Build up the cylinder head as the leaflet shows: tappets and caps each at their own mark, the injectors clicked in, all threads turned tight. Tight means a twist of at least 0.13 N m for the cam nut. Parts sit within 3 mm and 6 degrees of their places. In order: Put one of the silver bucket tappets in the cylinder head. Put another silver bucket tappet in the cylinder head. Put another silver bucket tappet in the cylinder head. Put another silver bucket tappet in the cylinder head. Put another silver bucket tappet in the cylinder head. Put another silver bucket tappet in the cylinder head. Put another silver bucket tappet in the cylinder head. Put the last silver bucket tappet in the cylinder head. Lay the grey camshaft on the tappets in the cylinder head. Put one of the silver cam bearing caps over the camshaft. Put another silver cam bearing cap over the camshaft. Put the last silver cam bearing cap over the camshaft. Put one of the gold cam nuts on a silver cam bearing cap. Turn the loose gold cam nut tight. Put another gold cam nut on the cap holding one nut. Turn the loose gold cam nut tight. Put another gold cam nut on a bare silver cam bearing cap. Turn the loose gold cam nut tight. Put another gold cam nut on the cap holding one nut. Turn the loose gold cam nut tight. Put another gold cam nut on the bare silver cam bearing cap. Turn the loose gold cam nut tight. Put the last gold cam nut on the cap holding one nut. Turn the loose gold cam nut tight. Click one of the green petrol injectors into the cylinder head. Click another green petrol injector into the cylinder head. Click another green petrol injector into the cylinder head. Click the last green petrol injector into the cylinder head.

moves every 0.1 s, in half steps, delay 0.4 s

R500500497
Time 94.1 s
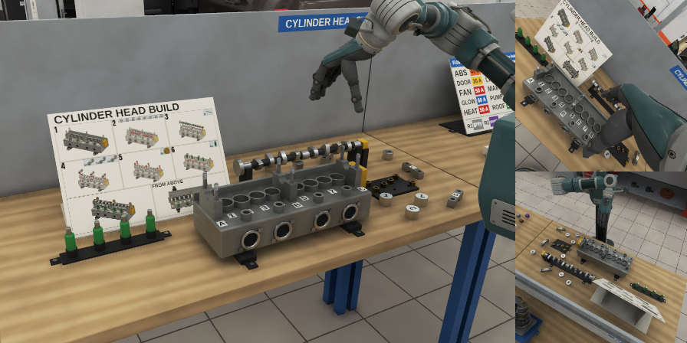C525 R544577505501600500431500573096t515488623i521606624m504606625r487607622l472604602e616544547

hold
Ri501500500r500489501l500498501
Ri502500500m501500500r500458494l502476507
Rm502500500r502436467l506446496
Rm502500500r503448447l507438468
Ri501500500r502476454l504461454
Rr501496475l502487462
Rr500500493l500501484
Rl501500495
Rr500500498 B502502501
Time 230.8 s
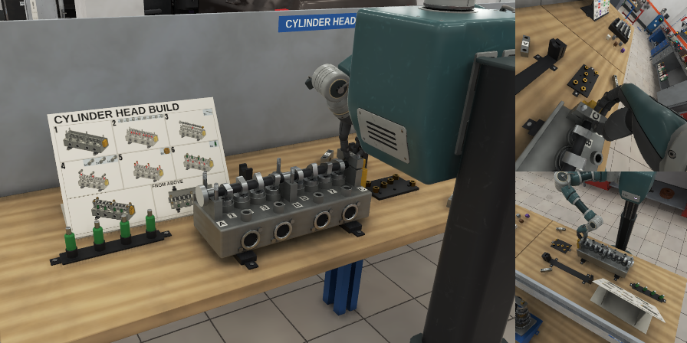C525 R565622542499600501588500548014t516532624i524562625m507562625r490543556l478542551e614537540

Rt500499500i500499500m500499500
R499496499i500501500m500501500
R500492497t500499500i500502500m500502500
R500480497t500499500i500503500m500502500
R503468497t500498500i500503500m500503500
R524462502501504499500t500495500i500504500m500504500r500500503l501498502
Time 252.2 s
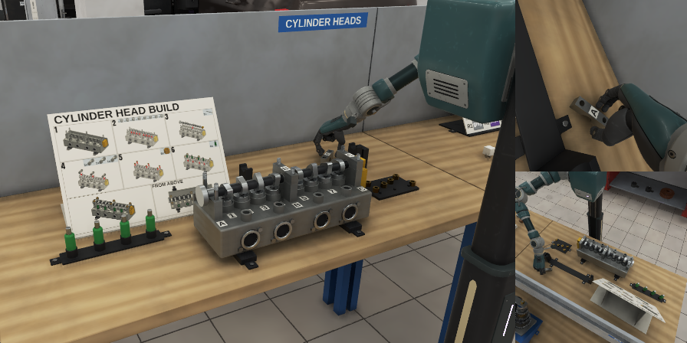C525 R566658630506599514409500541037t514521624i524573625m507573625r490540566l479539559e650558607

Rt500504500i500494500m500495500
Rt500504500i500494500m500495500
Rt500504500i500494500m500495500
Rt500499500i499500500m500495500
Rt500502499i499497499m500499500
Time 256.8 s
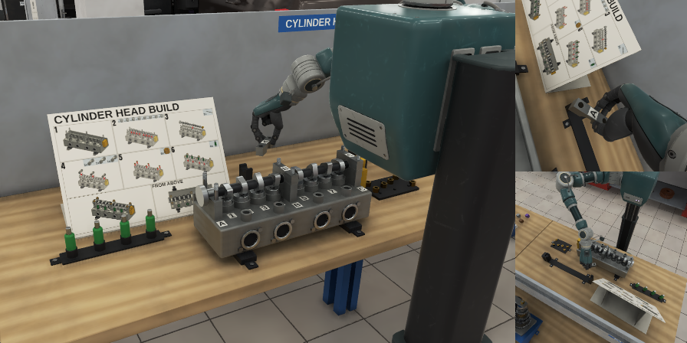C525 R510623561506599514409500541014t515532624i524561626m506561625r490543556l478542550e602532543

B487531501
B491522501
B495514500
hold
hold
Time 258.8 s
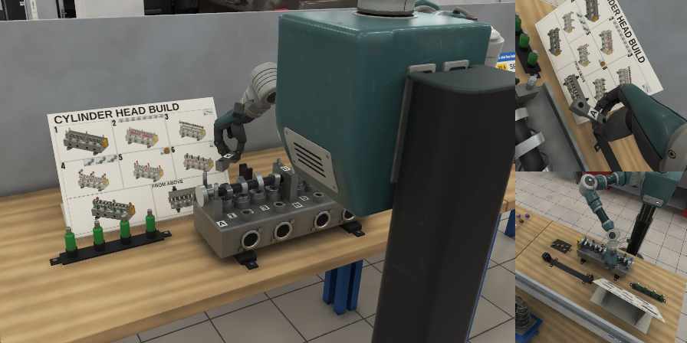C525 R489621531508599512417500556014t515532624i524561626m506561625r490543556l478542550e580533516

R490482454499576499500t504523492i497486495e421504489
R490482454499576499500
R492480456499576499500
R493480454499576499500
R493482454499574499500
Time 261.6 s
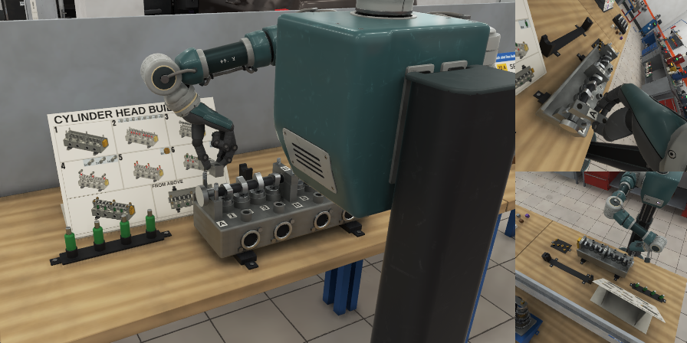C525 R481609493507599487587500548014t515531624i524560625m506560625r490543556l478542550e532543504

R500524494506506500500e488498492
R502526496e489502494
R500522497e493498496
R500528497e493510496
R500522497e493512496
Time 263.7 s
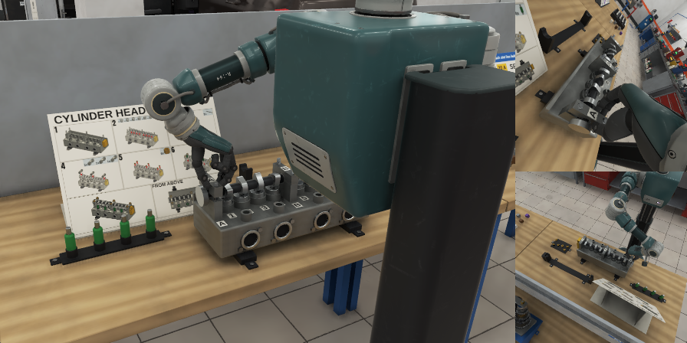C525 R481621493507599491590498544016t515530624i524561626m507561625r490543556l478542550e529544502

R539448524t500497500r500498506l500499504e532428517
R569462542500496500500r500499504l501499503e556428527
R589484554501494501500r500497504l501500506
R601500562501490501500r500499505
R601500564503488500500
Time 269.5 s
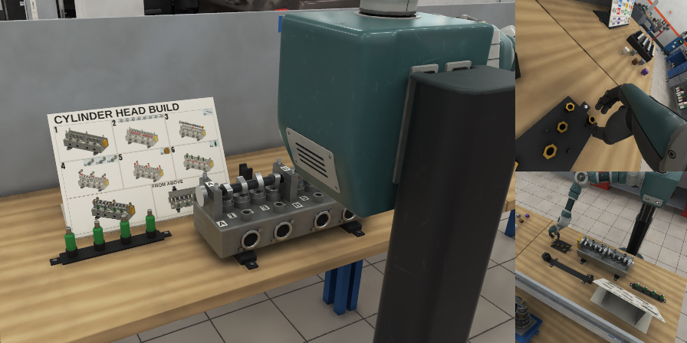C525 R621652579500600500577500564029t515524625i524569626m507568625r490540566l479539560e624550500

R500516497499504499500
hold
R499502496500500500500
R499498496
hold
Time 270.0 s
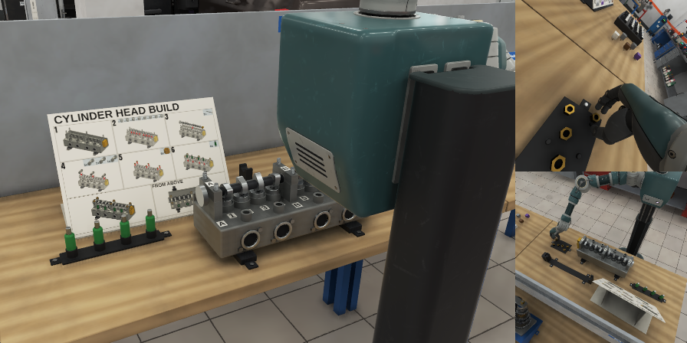C525 R622657578500600500587500549029t515524625i524569626m507568625r490540566l479539560e618554503

hold
Rt500506500i500494500m500495500
hold
Ri500494500m500495500
Rt501499500i500494500m500494500
Ri500494500m500495500
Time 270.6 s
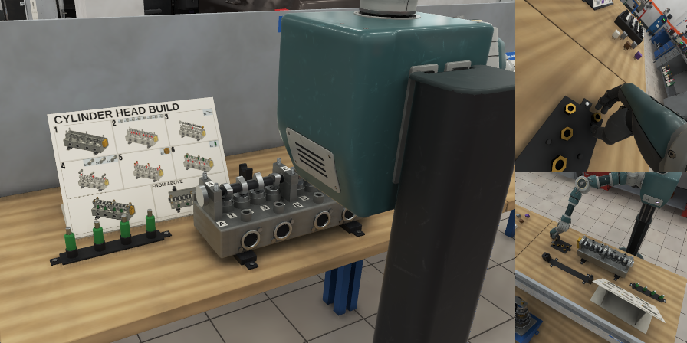C525 R622658578500600500587500549029t515524625i524569626m507568625r490540566l479539560e617555504

Ri500494500m500494500
Ri500499500m500494500
Ri500500499m500494499
Rm500494500
Rt500505499i499495499m500499499
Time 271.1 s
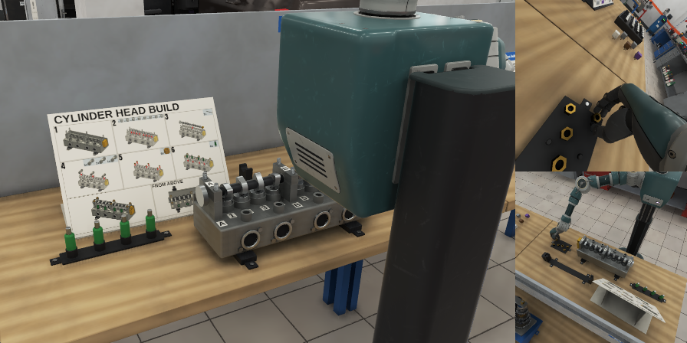C525 R622658578500600500587500549019t515526625i524560626m507559626r490540566l479539560e617555504

Rt501510498i499493499m499499499r500500498l500500499
Rt501514497i498491498m499498498r500500497l500500497
Rt502514497i498491497m499496498r500500497l501500497
Rt502512497i498491497m500495498r500500497
R499494496i498490497r500500497l501501498
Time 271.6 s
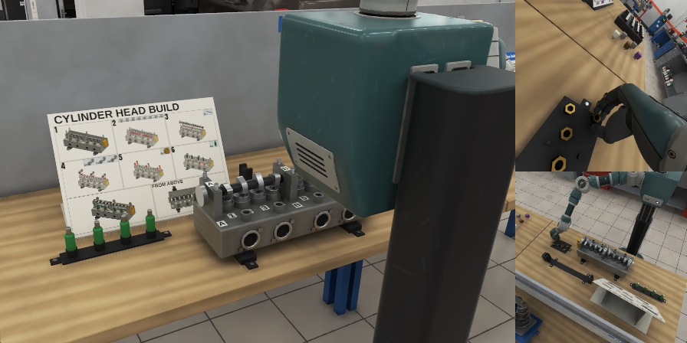C525 R622658578500600500587500549014t515527625i524559626m507553625r490540566l479539560e617555504

R499484496l500500498
R499468496r500500497l500500498
R499448496l500500498
R500428497t502511497r500501497l500501498
R500406497500498500500
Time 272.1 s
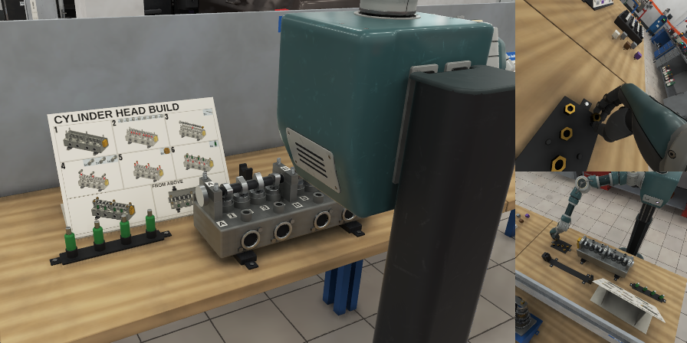C525 R622657578500600500587500549008t514532624i524558626m506551624r490540561l479540556e617555504

R499392496500492500500r500501498l500501498
R497382494500486500500
R485384487500476500500
R468390475501468499500r499501499l500501499
R443410460501460499500
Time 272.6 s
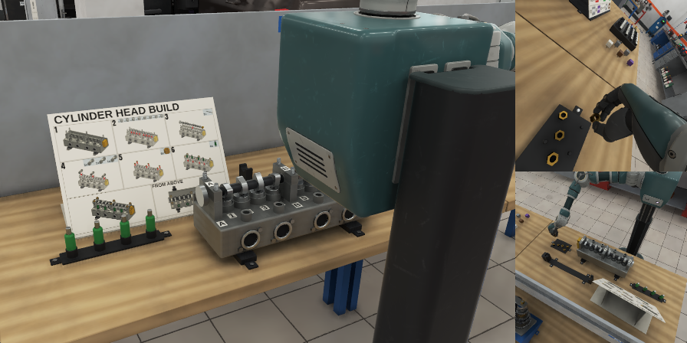C525 R622644578500600500587500549008t514532624i524558626m506551624r490541558l479541553e624548500

R423436446500456500500
R409462437500454500500r500502499
R402482436500454500500
R399492433500454500500
R398496431499454499500
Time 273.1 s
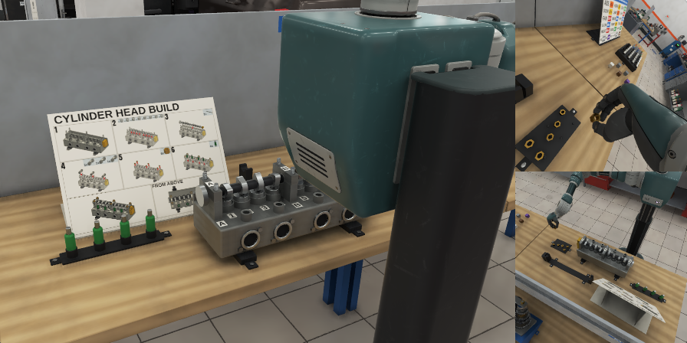C525 R614615573500600501571499570008t514532624i524558626m506551624r490542556l478542551e638539489

R400496431500454500500
R400496431500454500500e497496506
R400496431499456501500e494494511
R399496433499456501500e488496517
R399496433500454500500e484498521
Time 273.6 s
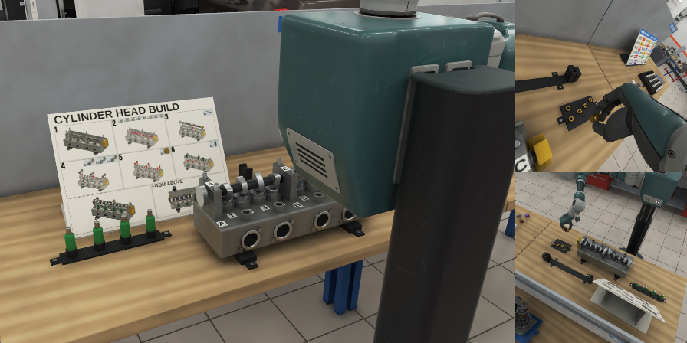C525 R589611557501600500538499593008t514532624i524558626m506551624r490543556l478542551e642540484

R400496431500454500500e479496525
R400494431500454500500e474496527
R400496431500454500500
R399496433500454500500
R399496433499454501500
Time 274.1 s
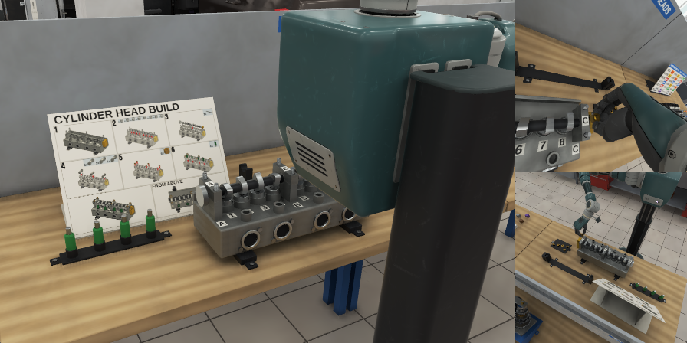C525 R564611541501600500499500600008t514532624i524558626m506551624r490543556l478542551e640539487

R399496433499454501500
R400496431500454500500
R399494430500454500500
R399494430500454500500
R400496431500456500500
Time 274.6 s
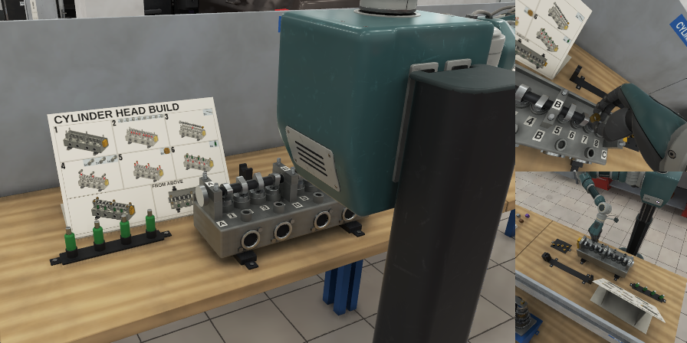C525 R538610525500600500460500591008t514532624i524558626m506551624r490543556l478542551e630538497

R400496431500456500500
R400496431499458501500m500498499
R400494431499462501500
R405496436500470503500e390462523
R413496439501478501500
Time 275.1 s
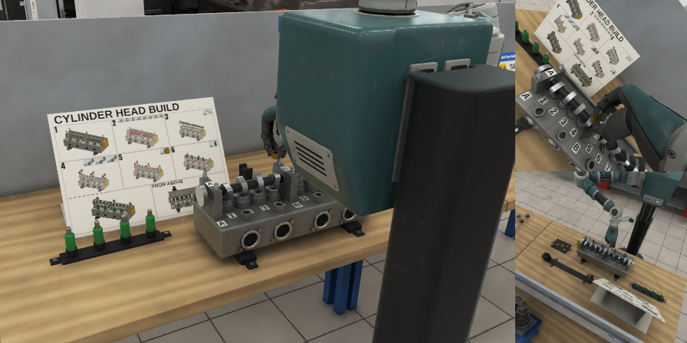C525 R513609508501600500427500569007t514532624i524558626m506551624r490543556l478542551e611539508

R427500451500488500500
R446514460
R467522476500498500500
R485522487
R495516494
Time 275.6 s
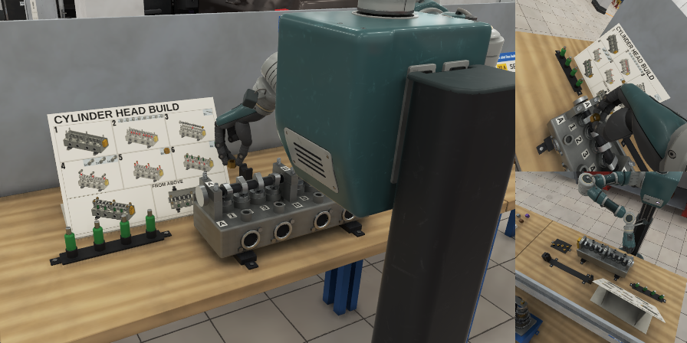C525 R489608493500600500411500546008t514532624i524558626m506551624r490543556l478542551e585534516

hold
hold
hold
hold
hold
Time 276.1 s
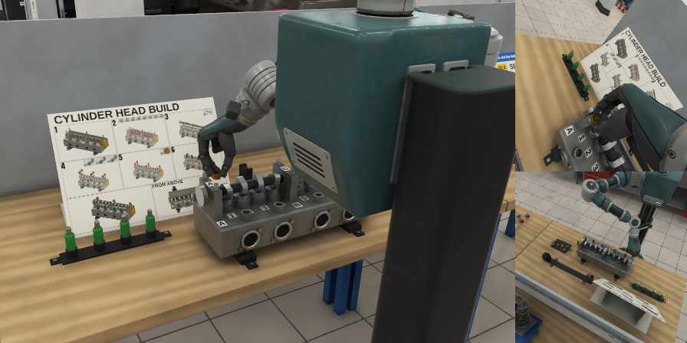C525 R483613489501600500411500545008t514532624i524558626m506551624r490543556l478542551e574537516

R500502497
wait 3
R497508503
R498516507
R498520507
R500516503
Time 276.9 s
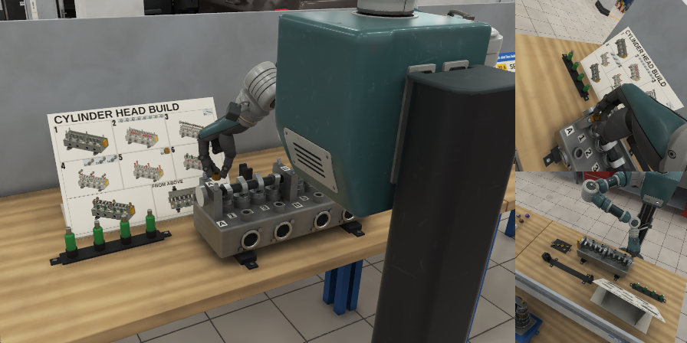C525 R483613489500600500411500545008t514532624i524558626m506551624r490543556l478542551e574538516

R499514499
R497514497
R500514497
R500510497
R500506497
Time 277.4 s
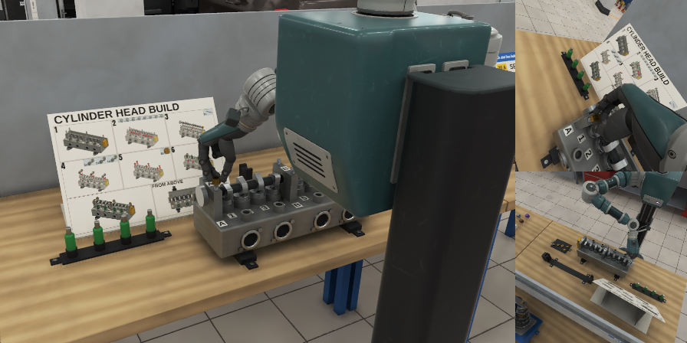C525 R483617491500600500411500545008t514532624i524558626m506551624r490543556l478542551e574540516

hold
hold
R499500499500512500500
R500500497500526500500
R500502497500550500500
R500502497500574500500
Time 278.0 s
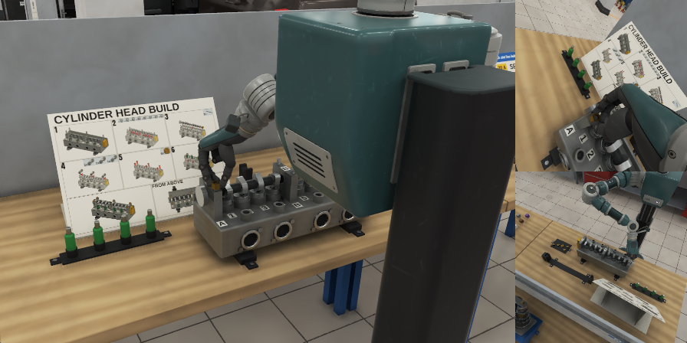C525 R483619491500600500411500545007t514532624i524558626m506551624r490543556l478542551e574542516

R500502497500596500500
R499502499500612500500e407544480
R499502496499618499500e395516475
R497502497499620499500t505512497i499492497e393494471
R497502497500620497500e398480467
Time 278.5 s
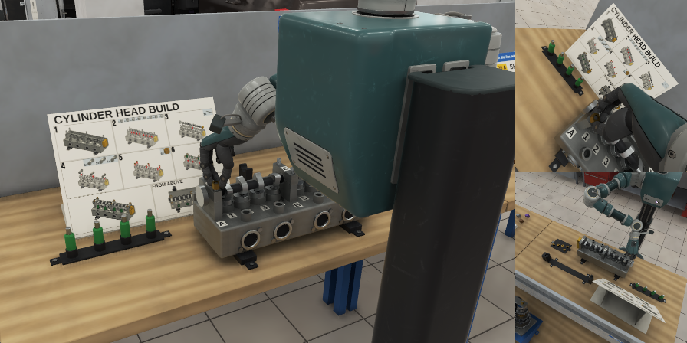C525 R483619491500600500429500571007t514532624i524557626m506551624r490543556l478542551e569547516

R497502497501620499500e408468466
R497502497501620499500t508512497e420448468
R496502498500620500500e442468473
R494500500500622500500
R494500503500622500500
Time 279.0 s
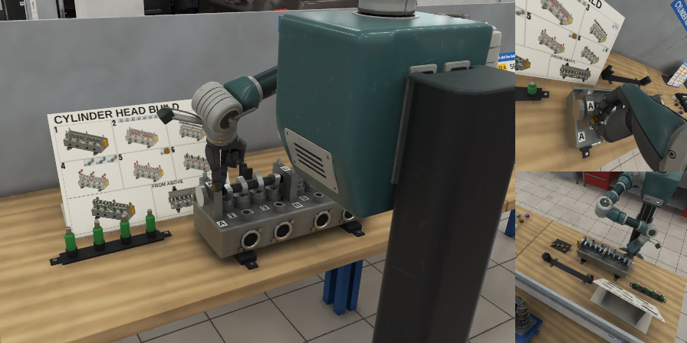C525 R484619490500600499520501598007t511531624i524555625m506551624r490543556l478542551e545550510

R494502503500622500500t509513497i498494498
R494500505500620500500
R496500507500620500500t510512497i498493497m499495498
R497500508501622501500
R500500508501622501500
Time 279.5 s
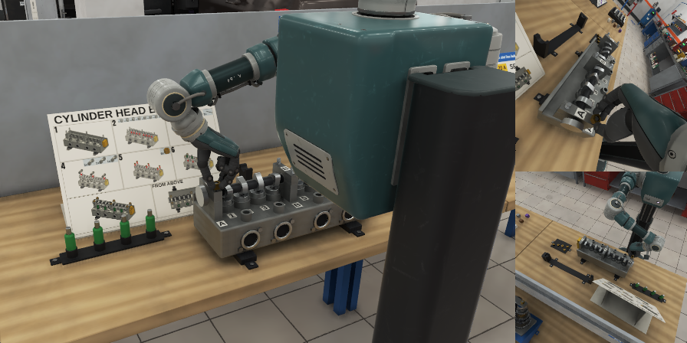C525 R484619489500600500594500533007t511531624i524555625m506552624r490543556l478542551e532548504

R500500508501622501500t508510497i498489496
R503500509499622501500
R503500509499622501500
R504498510500622500500e608510528
R505498509500622500500e610504524
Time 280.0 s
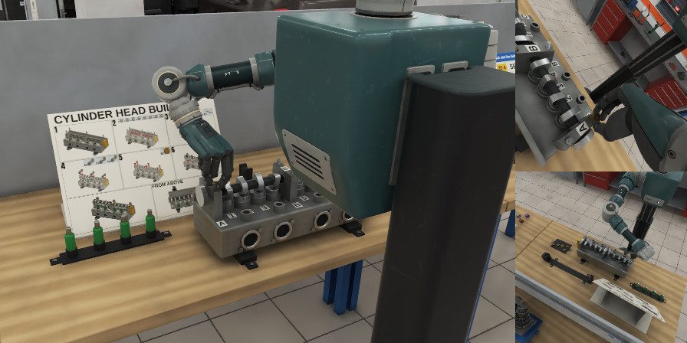C525 R482619488500600500577500436007t514533624i524558626m506553625r490543556l478542551e539556506

R507498507501620501500t505509497i497489496m500496498e613498518
R505498506500618503500e607490512
R506498503500608503500t504508497m500499499
R506498503499598501500
R503498500499582501500
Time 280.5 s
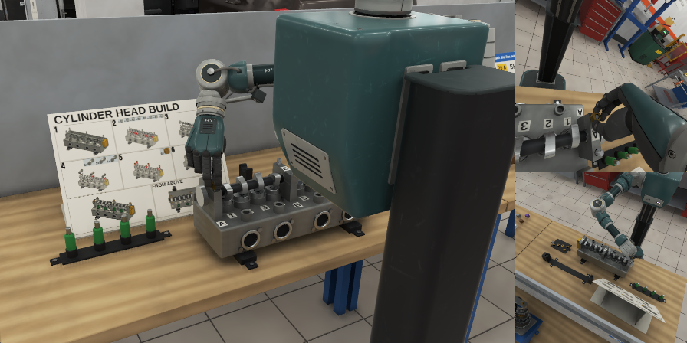C525 R482620489501600500484500401007t516533624i525559626m506552625r490543556l478542551e562559513

R501496499500554503500t502507498
R501496499500532503500
R500498497501520501500e511510498
R495496491501516501500e512564483
R497496494500518500500i497486495e518622461
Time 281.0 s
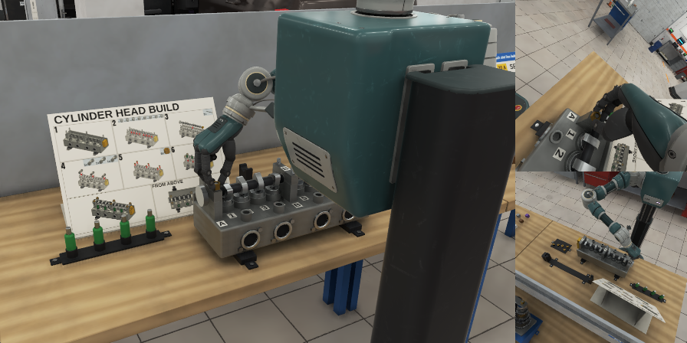C525 R482620490501600500416501445006t517535623i525561627m505551624r490543556l478542551e581555514

R499496499500520500500t502509498m501501501e515648442
R501498501500520500500e505642432
R501498501503518500500e494622429
R503500503501518499500e491592437
Rt502509497i497489496m500499500
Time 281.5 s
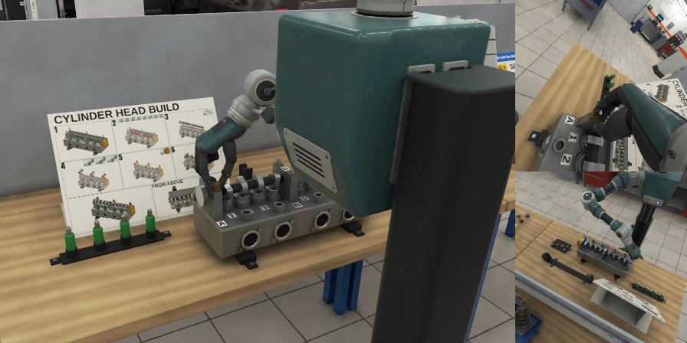C525 R482620490500600500405500469006t516533624i525559626m505549623r490543556l478542551e585567511

hold
hold
Rt501507498i497490497
R500500500500498500500t500503500i499495499
R500502500500496500500t500499500i500500499m500501500
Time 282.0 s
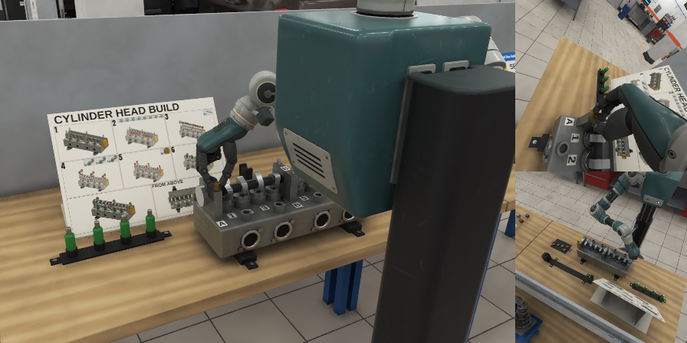C525 R482619490500600500401500484006t516534624i525559626m506550624r490543556l478542551e584593496

R500506500501492501500t500499500i500501500m500502500
R501506499503482500500t500498500i499501500m500503500
R500504497501468499500t500497500i499501500m500503500
R499500496501446499500t500495500i499503499m500505500
R499500496500426500500t499490500i499508498m500516501r500499502l500500503
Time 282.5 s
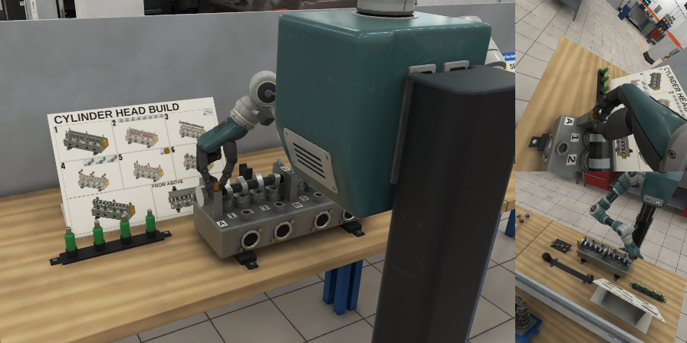C525 R482620490500600499402500483007t516534624i526561627m506550624r490543556l478542551e584593496

R499498496500404500500i499508497m500517501r500498506l501498505
R499498496500390500500t499496501i499505499m500514501r500498504l501497505e420472520
R497498497500384500500i499500500m500505500r500498506l501498504
R496500496501382499500r500499505l500500502
R497500494503382500500t500501500i500497500m500499500l500500502e399448512
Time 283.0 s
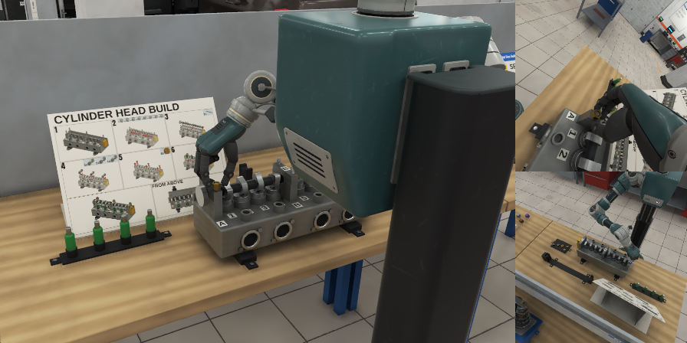C525 R483621491500600500414500449019t516528624i525567626m506557624r490543556l478542551e581590499

R499500493501382501500l500500502e406420519
R499500496500382500500r500500501e410396521
R499498499501382499500r500500501e408384512
R499498496503382500500e412386500
R499500496501382501500e421392489
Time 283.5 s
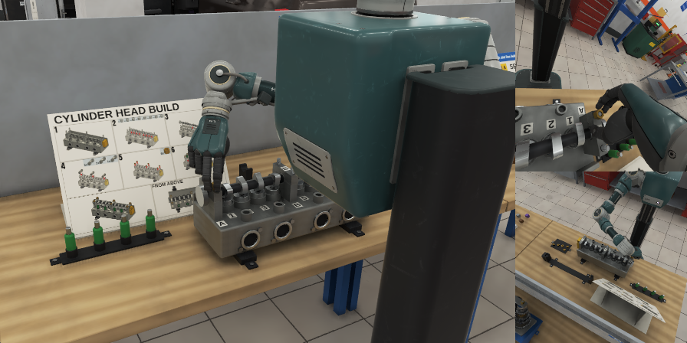C525 R482621490500600500495500400031t515524625i524570625m506570625r490540565l478540558e558580503

R502502496501384499500e433410481
R502502496501384499500e447430478
R502500496501382499500
R500500497500382500500
R500500497500382500500
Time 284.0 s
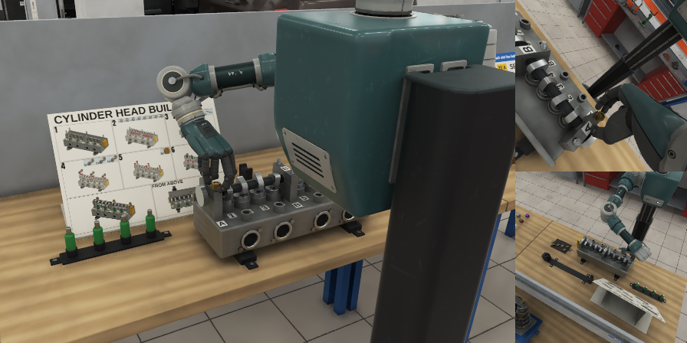C525 R482620490500600500577501436030t515524624i524569625m506570625r490540566l478539559e537553506

R500500497501384499500
R500498497501384499500
R500498497501384499500
R501498499500384500500e543468523
R503500497500384500500e569496536
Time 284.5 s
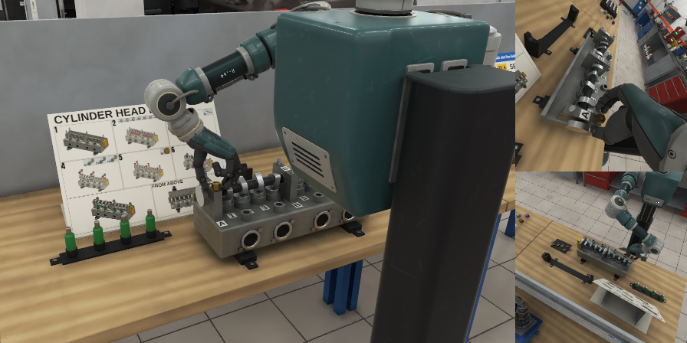C525 R482621491499600500591501542030t515524624i524569625m506570625r490540566l478539559e529540503

R500500497501384501500e586508543
R500498497501382501500
R499498499501382501500
R497498497501386501500
R499498496500398500500e584480517
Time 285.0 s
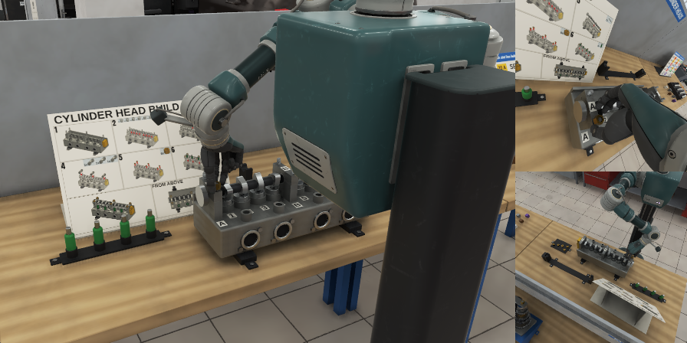C525 R482620491501600500512500599030t515524624i524569625m506570625r490540566l478539559e538532507

R499498499500414500500e584506517
R499500501500448503500
R499500501500480503500
hold
hold
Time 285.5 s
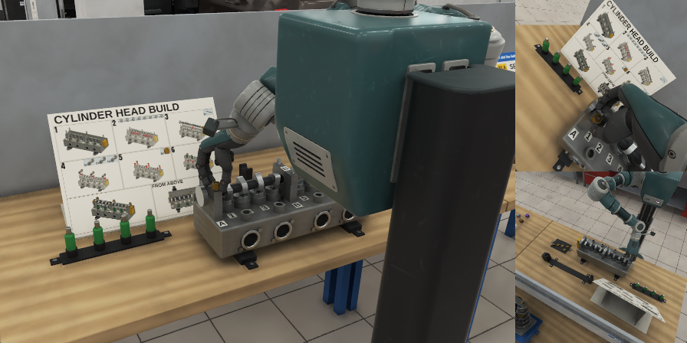C525 R483620490501600500424500564030t515524624i524569625m506570625r490540566l478539559e559526514

hold
R502500496500504500500t500505500i500496500m500496500
R503500492500506500500
R502500490500506500500t500505500m500495500
R499498493500506500500t500505500i500496500m500495500
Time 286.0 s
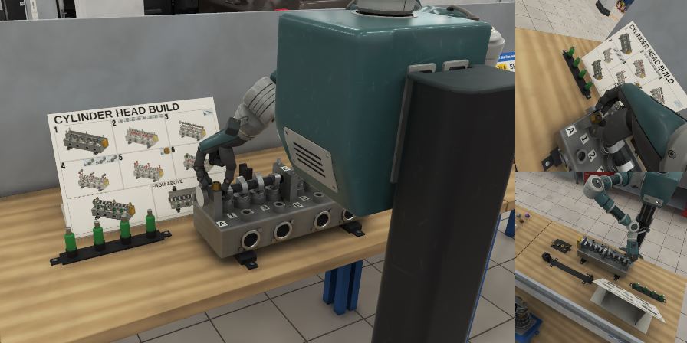C525 R482620490500600500411500545030t515524624i524569625m506570625r490540566l478539559e566528515

R497498497500508500500t500504500m500495500
R499500499500514500500t500504500i500496500m500495500
R500502497500530500500i500496500m500495500
R500500497500550500500t500500499i500496500m500495500
R497500497499578499500t500499500i500501500m500495500
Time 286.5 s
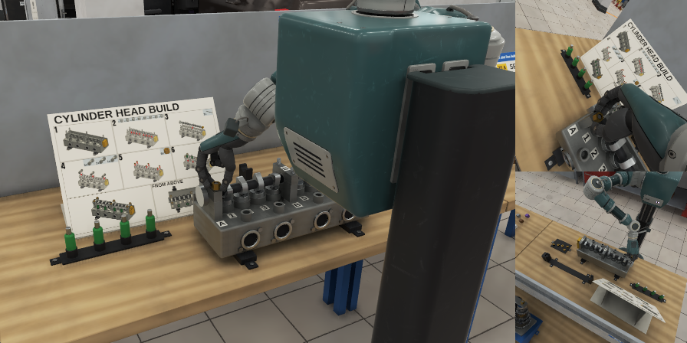C525 R483620490500600500413500548019t515530625i524565625m506564625r490540566l478539559e566529515

R497500497499598499500t500505499i499499500m500500499
R499502496499610499500t501511497i499497499m500499498r500500498l501500499
R499500496501612499500t502517495i499494498m500497497r500500497l501500497
R497500497501614499500t503516495m500495498
R499500499500614497500t504514496r500500497e430532469
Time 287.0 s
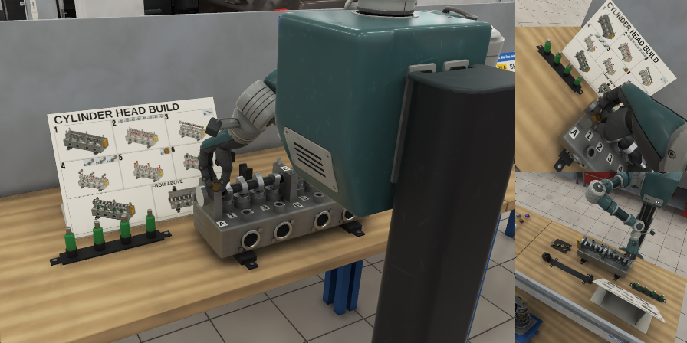C525 R483620490500600500434500575012t515531624i524560625m506557626r490540566l478539559e560534515

R499500499499614499500r500500497l500500498e433494469
R497500500500614500500l500500498e435472468
R497498500501614499500r500500497l500501498e458506476
R499498501500614500500r500500497l500501498
R500500503499614499500
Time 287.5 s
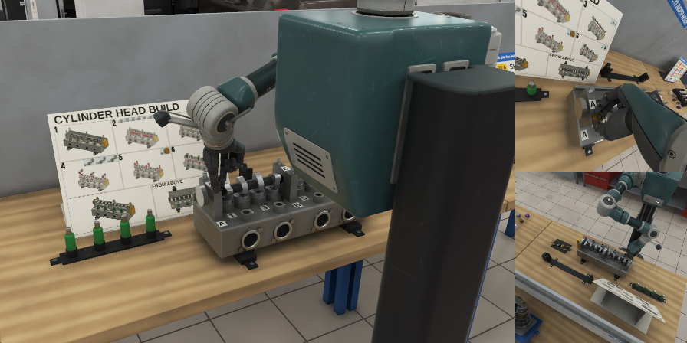C525 R483621489500600499524500597010t513534624i524559625m507558625r490540563l479539556e541546509

R500500503500614500500t504513496r500501498l500501498
R501500501500614500500
R503498503499614501500
R503498503499614501500r499501499l500501499
R503498503500614500500
